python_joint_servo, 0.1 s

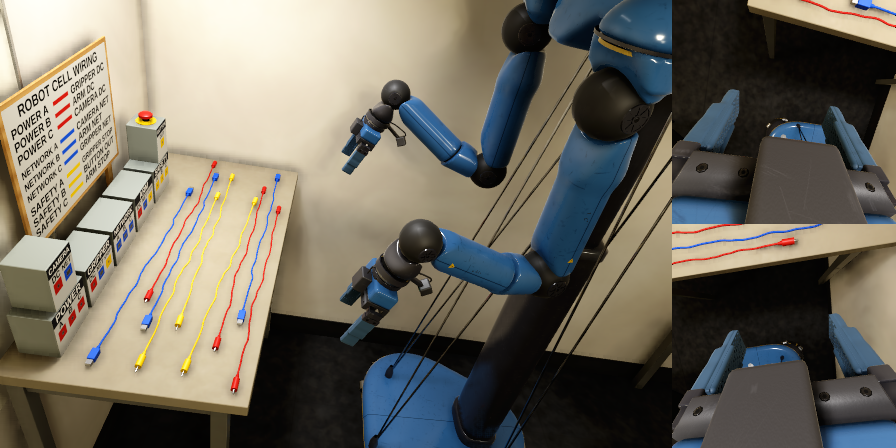R joints 13 -10 134 5 -100 -11, 421 -273 1044, 41 0 -91, 0 -100 0, 94. L joints 16 -12 128 6 -93 -14, 422 286 1004, 40 0 -91, 0 -100 0, 94. Torso joints 802. Base. Camera 552 967 1711, -9 -81 -58, -99 0 15
right.servo_j([0.227, -0.176, 2.333, 0.094, -1.747, -0.191])
right.gripper.move(0.094)
left.servo_j([0.272, -0.212, 2.230, 0.109, -1.617, -0.241])
left.gripper.move(0.094)
torso.move(0.802)
base.move(0.000, 0.000, 0.000)

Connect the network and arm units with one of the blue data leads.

right.servo_j([0.225, -0.176, 2.333, 0.093, -1.747, -0.190])
left.servo_j([0.273, -0.211, 2.230, 0.109, -1.617, -0.242])
base.move(0.031, -0.004, -0.003)
